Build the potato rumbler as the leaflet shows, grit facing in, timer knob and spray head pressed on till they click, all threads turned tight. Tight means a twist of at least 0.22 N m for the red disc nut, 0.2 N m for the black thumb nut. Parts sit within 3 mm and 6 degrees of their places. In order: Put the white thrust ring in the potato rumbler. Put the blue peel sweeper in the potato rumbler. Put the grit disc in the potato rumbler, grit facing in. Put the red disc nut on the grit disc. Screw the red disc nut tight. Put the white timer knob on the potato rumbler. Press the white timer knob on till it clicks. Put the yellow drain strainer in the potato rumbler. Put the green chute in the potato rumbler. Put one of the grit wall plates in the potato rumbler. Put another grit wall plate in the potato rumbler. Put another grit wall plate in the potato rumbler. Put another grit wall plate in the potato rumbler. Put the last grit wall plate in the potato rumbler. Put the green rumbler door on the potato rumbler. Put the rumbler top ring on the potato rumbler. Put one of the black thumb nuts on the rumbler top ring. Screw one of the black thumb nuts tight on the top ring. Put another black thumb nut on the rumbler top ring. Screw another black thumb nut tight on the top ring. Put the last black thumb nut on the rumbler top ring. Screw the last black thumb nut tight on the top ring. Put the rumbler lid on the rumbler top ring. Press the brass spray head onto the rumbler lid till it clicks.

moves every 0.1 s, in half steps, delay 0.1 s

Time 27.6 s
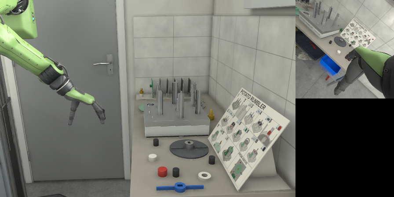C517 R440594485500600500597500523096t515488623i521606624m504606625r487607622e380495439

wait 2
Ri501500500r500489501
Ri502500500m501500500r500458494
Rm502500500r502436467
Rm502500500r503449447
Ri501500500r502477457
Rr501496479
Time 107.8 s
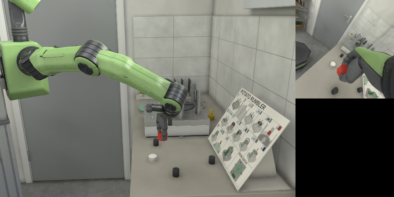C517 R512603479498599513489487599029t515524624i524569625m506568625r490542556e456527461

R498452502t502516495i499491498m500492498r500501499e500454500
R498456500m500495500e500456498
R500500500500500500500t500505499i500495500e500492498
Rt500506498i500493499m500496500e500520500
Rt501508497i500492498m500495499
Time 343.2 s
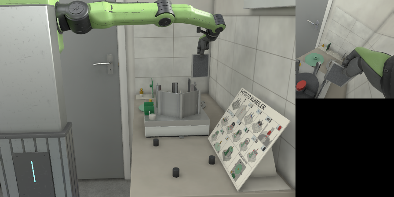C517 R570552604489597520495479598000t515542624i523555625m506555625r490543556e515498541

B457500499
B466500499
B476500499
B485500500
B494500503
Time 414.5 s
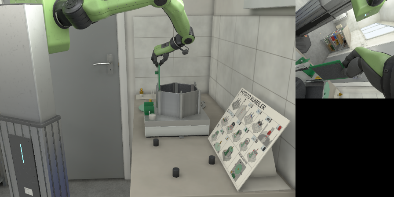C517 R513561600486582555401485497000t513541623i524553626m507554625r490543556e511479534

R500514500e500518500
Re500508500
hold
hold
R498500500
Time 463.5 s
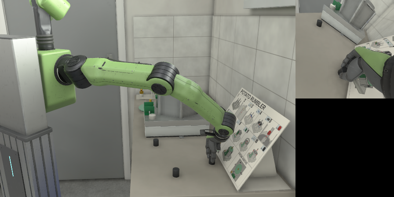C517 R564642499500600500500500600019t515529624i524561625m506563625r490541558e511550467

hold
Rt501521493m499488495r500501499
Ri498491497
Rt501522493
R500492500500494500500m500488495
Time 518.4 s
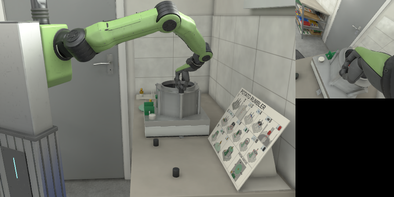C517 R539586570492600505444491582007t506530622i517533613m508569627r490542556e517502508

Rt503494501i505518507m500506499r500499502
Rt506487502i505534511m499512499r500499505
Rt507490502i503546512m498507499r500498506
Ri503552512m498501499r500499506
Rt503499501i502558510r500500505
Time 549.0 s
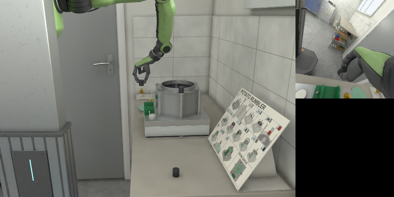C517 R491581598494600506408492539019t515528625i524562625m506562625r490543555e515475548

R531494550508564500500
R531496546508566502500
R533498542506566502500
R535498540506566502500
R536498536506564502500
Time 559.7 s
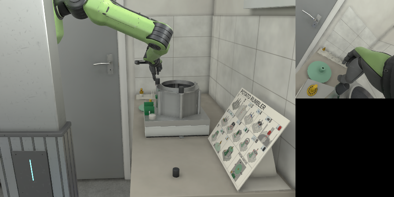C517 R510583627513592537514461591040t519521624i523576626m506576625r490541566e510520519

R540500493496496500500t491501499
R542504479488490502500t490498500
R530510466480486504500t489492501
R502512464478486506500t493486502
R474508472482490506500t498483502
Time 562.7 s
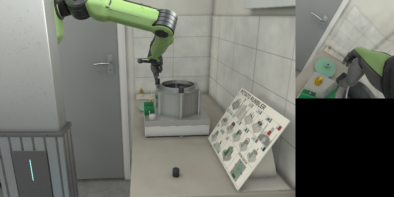C517 R509583622510594534510465593054t516506625i523576626m506576625r490541566e512515519

R540504517504504498500t501517499
R542506489492494502500t496512499
R530506468482488504500t490508499
R506508464478486504500t487498501
R484510470480490504500t488487503
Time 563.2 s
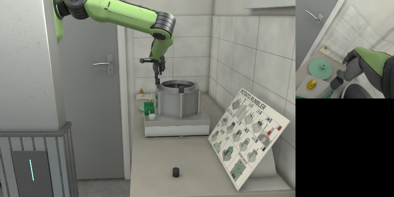C517 R514582623508595530508469595023t526538620i523576626m506576625r490541566e516503525

R474510484494496502500t487478505
R472506496506500500500t490471506
R468506502514502500500t493465506
R466508502512504498500t497463505
R490512484494514494500t501463504
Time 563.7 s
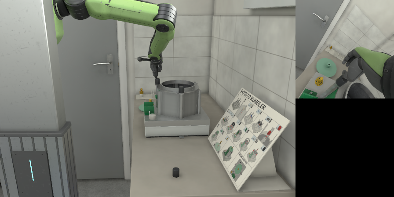C517 R507582622507595531506469595026t508534620i523576626m506576625r490541566e515507522

R523516462476522490500t505463503
R539508461468524488500t505500500
R550502495488506498500t504514500
R558494533514482510500t503517500
R534494532522476512500t502510500
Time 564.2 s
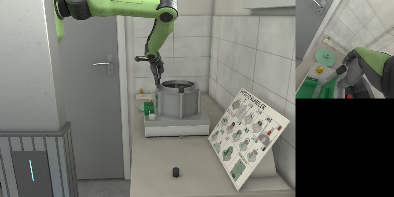C517 R515584617513598518515480597050t514511625i523576626m506576625r490541566e517497528

R492498510512484506500
R460500503506494502500
R448498505506498502500t500501500
R444496509508500502500
R446496509510502500500t509506500
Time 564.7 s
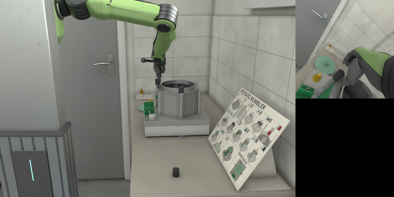C517 R511584620507596528506471596050t507511624i523576626m506576625r490541566e515505522

R476500494498512494500t509510500
R516504472480522490500t503504500
R539506455468526488500t500501500
R530506468474520492500t498499500
hold
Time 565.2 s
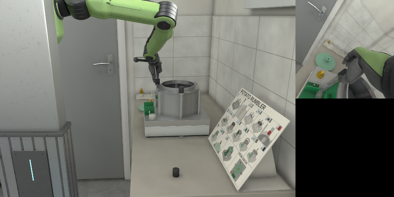C517 R511584614516598515518482597041t516520624i523576626m506576625r490541566e517492532

R500500498496502498500
hold
hold
Ri500499499
hold
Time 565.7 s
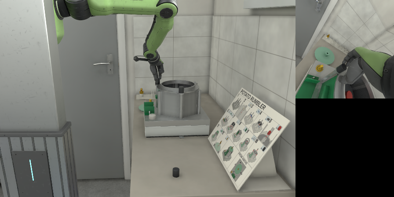C517 R512584613518598511520485597043t515519624i524577626m506576625r490541566e518490534

R500500508502494504500
R500498526512476512500i500498500
R498494536522468518500i500499500
R486492534528480510500
R480494530528498500500i500501500
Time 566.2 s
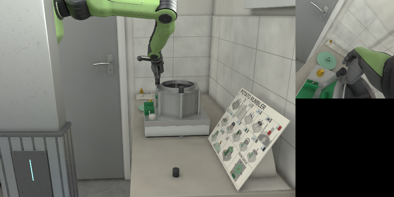C517 R511584619507597523507477597044t515516625i524575625m506576625r490541566e516501525

R490496534524512494500
R511498538518516492500t502510500
R530502528t499513499
R544504507500500500500t495515499
R544506481488492502500t490512499
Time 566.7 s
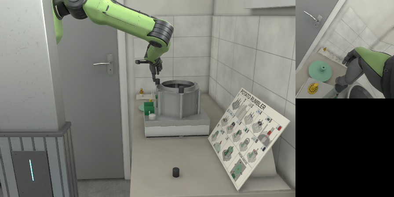C517 R511582626512592537512462592045t525516624i524575625m506576625r490541566e512516520

R528508466480486504500
R496510464478486506500t487494501
R472508474484492504500t492486502
R458502495502498500500t497480503
R460500513516506498500t505476504
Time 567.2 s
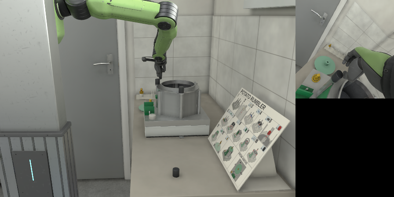C517 R513583621507597525506474596024t503536620i524575625m506576625r490541566e516501525

R478498522522514496500t510476505
R496500526518516496500t516478505
R514504518t522481505
R526510502500502502500t526485504
R524514482488492506500t530488503
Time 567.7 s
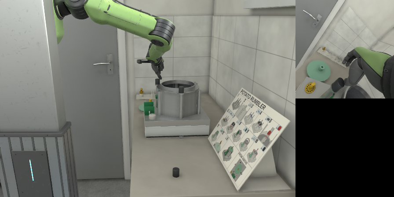C517 R513581625513592537512462592043t498518622i524575625m506576625r490541566e512515520

R510516470480488508500t528489501
R482514468480490508500t523489500
R460506479488494506500
R456496501504500502500t510502499
R468494518518508498500t491509500
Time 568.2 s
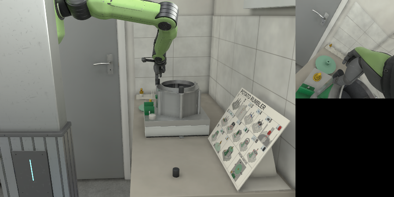C517 R511584620506597525505474597054t531506624i524575625m506576625r490541566e516502524

R494496530522516494500t487510501
R516500530518518494500t486509500
R532500518t491505500
R540502499498500498500t491505500
R538504479486490502500t488503500
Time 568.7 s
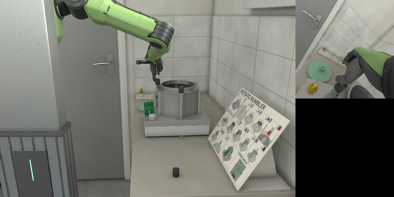C517 R511582626512592537514461591045t525516624i524575625m506576625r490541566e511518519

R528508466478484504500t486500500
R504512464478486504500t483491500
R478512472484492504500t484482502
R462504489500498502500t488473504
R460498507516504498500t497468504
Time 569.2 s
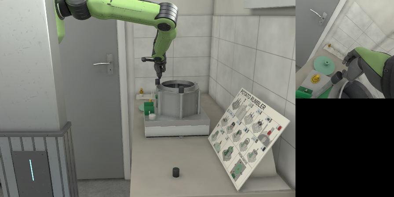C517 R513583621507596526507474596022t505538619i524575625m506576625r490541566e516502525

R478498520522512494500t503467504
R500500524518514494500t514468504
R520506514t520472504
R532512498498500502500t525477504
R528516478488492506500t524481503
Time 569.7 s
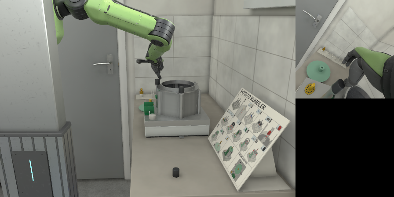C517 R512581626514592537511462592044t498517621i524575625m506576625r490541566e512516520

R512518466480488510500t523483501
R484510468480490510500t519491500
R466500478486494506500t508503500
R464498496500498502500t493515501
R470498508510500500500t489517500
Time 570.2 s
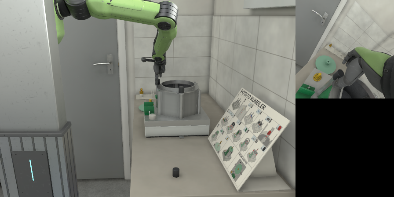C517 R511583620506597525505475597059t527502624i524575625m506576625r490541566e516501525

R470500510514502498500t490514500
R472500502506506496500
R498500480488516492500
R525502460472524490500
R544506469472520492500
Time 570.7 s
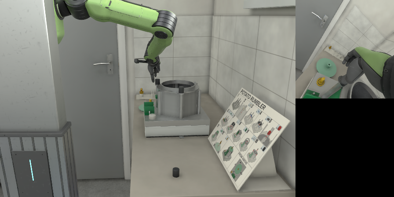C517 R508583618512596524512474596043t515518625i524575625m506576625r490541566e517500525

R558504511498496502500
R556496537518476510500
R518494524518478510500
R476498504508488506500
R450500503504496502500
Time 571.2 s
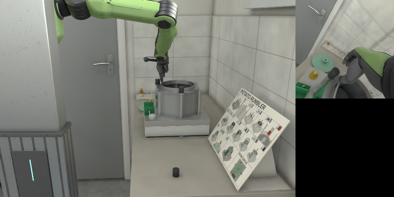C517 R517584620507596526507474596043t515518625i524575625m506576625r490541566e516501525

R446498507508498500500
R446496511510502500500
R454496505506506500500t513507500
R490498484490516494500t511511499
R525504462472524488500t503504499
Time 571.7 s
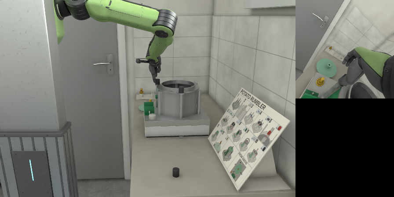C517 R506583621508595530507469595045t514516625i524575625m506576625r490541566e515508521

R537508459468526488500t499500500
R522506478480516494500t497498501
R506502494
hold
hold
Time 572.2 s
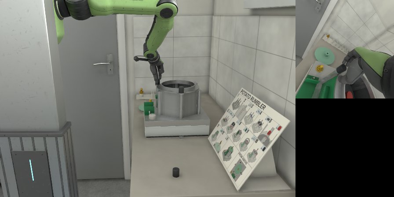C517 R512585614517598511521485597043t515518625i524576625m506576625r490541566e517490534

hold
R530498528514484508500i500499500
R553494547526470514500
R528494534524474512500
R484498510510486506500
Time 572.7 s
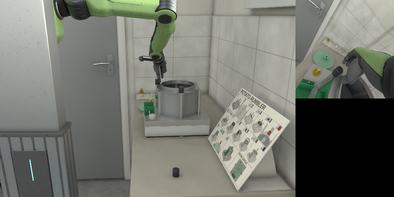C517 R518584620509597524509476597043t515518625i524575625m506576625r490541566e517500526

R454500503506494502500
R446498505506498500500
R444496509510500502500
R448496507510504502500t514503501
R480498488494514494500t516510500
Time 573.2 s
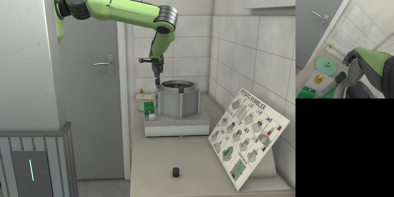C517 R509584621507595529506470595051t504510624i524575625m506576625r490541566e515506522

R520502466474524488500t506506499
R537506459466526488500t499501500
R526508474478516492500
Rt497499500
hold
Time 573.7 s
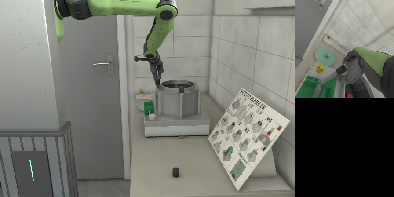C517 R512585614517598512519485597042t516519624i524575625m506576625r490541566e517491533

R500498498
hold
hold
R500504506500492504500
R500506508500482506500
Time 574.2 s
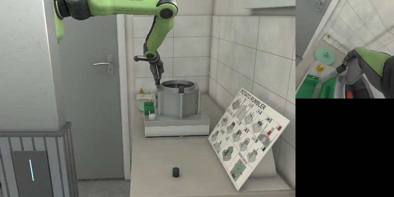C517 R512585614517598512519485597042t515519624i524576625m506576625r490541566e518490533

R500506508500478506500
R500504506500478504500
R500504506502478504500
R500502504502478504500
R500502502502478504500
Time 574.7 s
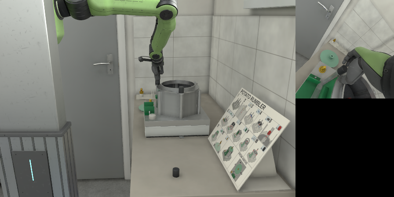C517 R512586616510598515500485599042t515519624i524575625m506576625r490541566e517492531

R500500502504478504500
R500498502504478504500
R500498500504478504500t500503500i500496500m500496500
Rt500504500i500495500m500495500
R500500500502496502500m500495500
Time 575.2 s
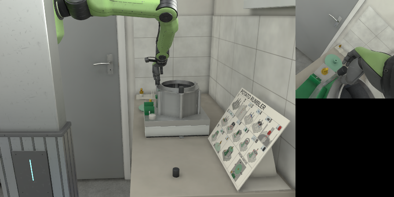C517 R511586616503598519482482597039t515520624i524573625m506574625r490541566e517494530

Rt500504500i500495500m500495500
Ri500496500m500495500
Rt499503500i500495500m500495500
Rt499503500i500495500m500495500
Rt500503500i500495500m500495500
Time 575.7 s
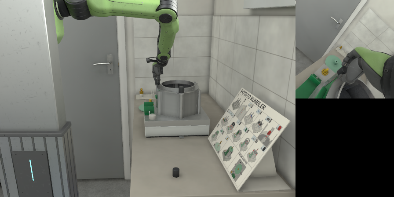C517 R511586616503598520481481596028t515524624i524567625m506567625r490541566e517495529

Rt500504500i500495500m500499500
Rt500504500i500497500
Rt501510498i499495499m500494498
Rt504532488i497484494m499482492r500500497
Rt505541480i496479491m499477489
Rr500500497
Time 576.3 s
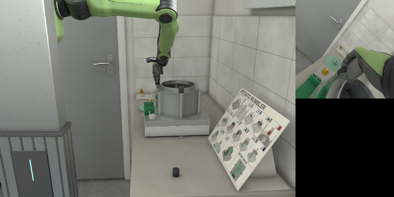C517 R511586616503598520481481596018t515529624i523562625m507563625r490541564e517494530

R498500500500502500500t505541479i497477490m498477488r500500497
R496500500496514502500t505543477i497476489m495475487
R498500502496530502500t507547472i496473488m497473485r500500497
R498500504504552504500t509550467i494471485m502472483r500500497
R498498500512568504500t510552465
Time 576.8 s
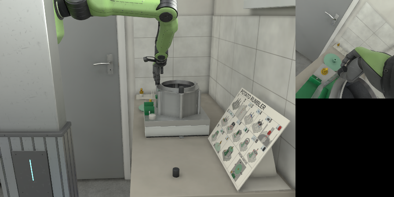C517 R511586616504598517496483598016t514530624i525560625m505562625r490541560e517493530

R500498496518572500500r500501497
R500498498518570494500m499470482
R500498500510562490500
R500498502500556490500i493472485m499468479r500501499
R502498504494546496500t517549467m498466478
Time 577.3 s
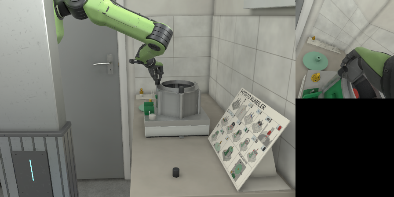C517 R511586616520596522549471582015t507533622i526560625m506565627r490542557e510520517

R504496504494536500500
R504496500496520500500
R504496498498508500500t521549467r500501499
Rt522550466
hold
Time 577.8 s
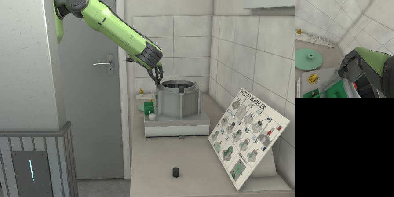C517 R510586617523596514565474571014t505532622i526557624m506565627r490543556e500538519

R504496498500506500500
R506496500496526504500t523550465i493474486m498466478
R506496500494542510500
R506496500494534508500
hold
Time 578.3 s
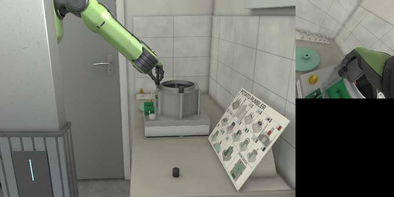C517 R511586617520598508578479559014t506532622i525557624m506565626r490543555e496544523

Rt523552464m498466478
hold
Rt520545475i495480490m499473485
Rt507516495i498493497m500490496
Rt500499500i501500500m501501500
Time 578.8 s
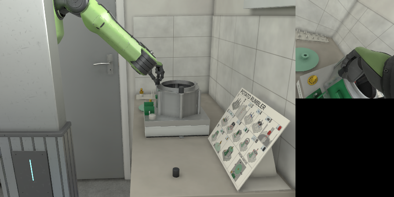C517 R511586617520598507580480557016t506530623i523558624m505564626r490543555e494546525

Rt500498500i501501500m501502500
Rt501498500i500503500m500503500
Rt500497499i500503499m500504499
Rt504490500i500512499m500510499r500498504
Rt506490501i499516500r500497506
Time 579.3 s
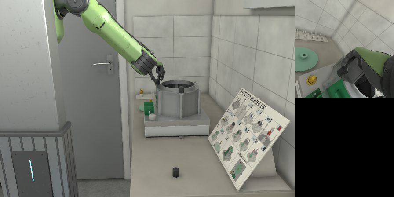C517 R511586616520598506580480556028t507525623i526565624m506570626r490543556e494545525

R498500500t507493502i498513501m500505500r500498508
Ri498504501
R498500502500498500500t503500501r500500504
R500500500502484494500i500498500r500500503
R500500498506468490500
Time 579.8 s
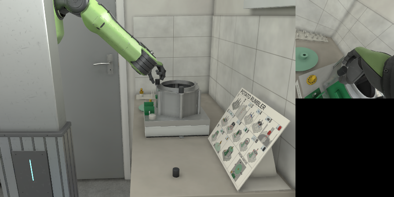C517 R511586617521597507578479560043t514518625i524576625m506575626r490541565e495545524

R502500494510454490500
R502500492512446494500
R502500494510446500500
R500500498504448508500
R500500500492442510500
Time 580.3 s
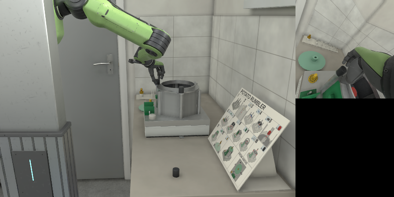C517 R512586616517596524544471585042t515518625i524576625m506575626r490541566e511518517

R498500504484434508500
R498502506482432502500
R498500504486434498500
R498498500494444496500
R500498498502460498500t500505500i500496500m500495500
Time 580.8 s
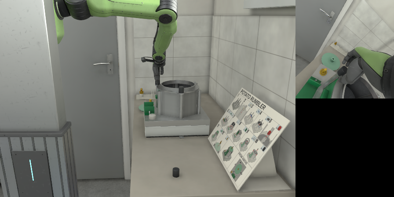C517 R511586617504598518490483598042t515518625i524576625m506575626r490541566e517494530

R500498496504480500500i500495500m500494500
R500498498502494500500t500506500m500494500
Rt500505500i500495500m500494500
Rt500505500i500496500m500494500
R498500502500500500500t500505499i500495500m500494499
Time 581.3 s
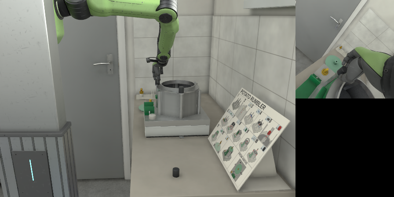C517 R511586616503598520481481596027t515526625i524568625m506566626r490541566e517494529

Rt500505499i500495500m500494499
Rt500501500i500495500m500499500
Ri500495500
Ri500495500
Rt501512497i499496498m500494497
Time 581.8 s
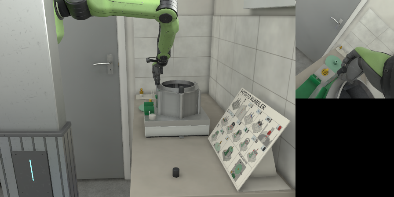C517 R511586616503598520481481596022t515526625i524562626m506565626r490541566e517494530

Rt504534486i497486494m499483492r500500498
Rt506544478i496481491m499478489r500500497
Rt506542479
R500500500500502500500i497480491m498478489r500500497
R498500502496514502500t506544477i497478491m496476488r500500497
R498500502496530502500t506546474i496476490m495475487
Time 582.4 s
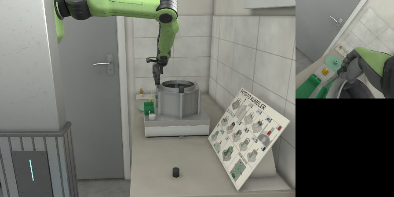C517 R512586616503598519483481597018t516530624i524561625m509564625r490541562e517494530

R498500502504552504500t507547473m497474486r500500497
R500500500512568504500t510551467i494476488m500473484
R500498496518572500500t512553464i493476488m498472483r500501497
R502498498518570494500t516552465m497469482
R504498500510564490500m498468481r500501498
